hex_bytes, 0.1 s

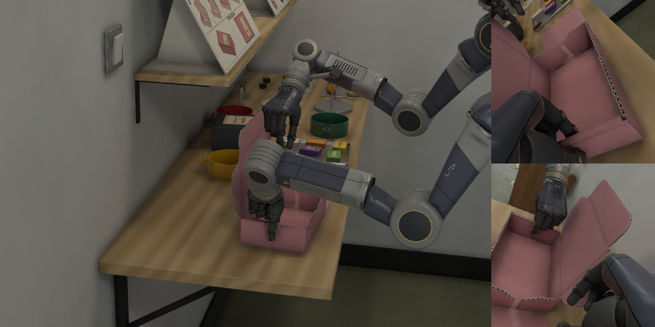R 110 661 1833, 1 98 -22, -56 -18 -81, 11, tips 15 28 124, 16 65 125, 6 44 75, -10 40 66, -21 39 59. L 73 761 1559, -1 100 3, -10 3 -99, 0, tips 15 -38 124, 19 -56 126, 6 -45 63, -10 -42 56, -22 -42 51. Base. Camera 799, 1 36 93, 100 -2 0

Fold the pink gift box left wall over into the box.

800800800800800800E288008008008008008008008008008008008008008008007E78627FE7FA7FE83CFFF800800800800800800800800800800800800800800800800800800
